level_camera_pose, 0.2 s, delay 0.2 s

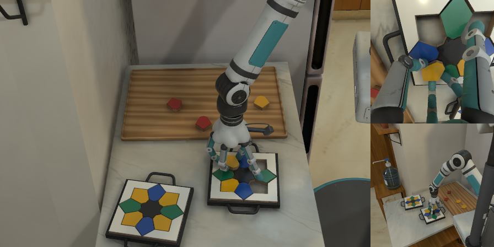R 77 1095 1061, -2 100 0, -88 -2 -48, 39, tips 0 -27 147, 100 -32 140, 16 22 147, -17 22 147, -95 -31 142. Base. Camera 1138, -3 67 74, 100 4 0
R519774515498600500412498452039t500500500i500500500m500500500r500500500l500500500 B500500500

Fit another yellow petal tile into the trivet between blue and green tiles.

R519774515498600500412498452042t500498500i501500500m501501500r499501500
